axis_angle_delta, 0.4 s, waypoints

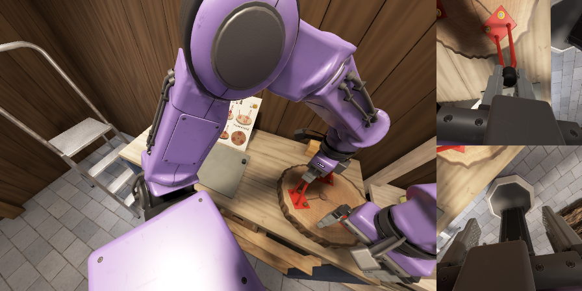R 356 -44 278, 0 0 -100, 0 -100 0, 94. L 465 110 250, 0 0 -100, -99 -16 0, 21. Base. Head 58 49. Camera 91 66 665, 35 56 -75, 85 -53 0

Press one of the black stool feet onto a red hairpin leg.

right position: -0.1 0.0 0.0
left position: 0.0 0.0 -1.4; rotation: -0.19 0.90 0.40 0.1; gripper: 0.0
base: 0.0 0.0 0.0
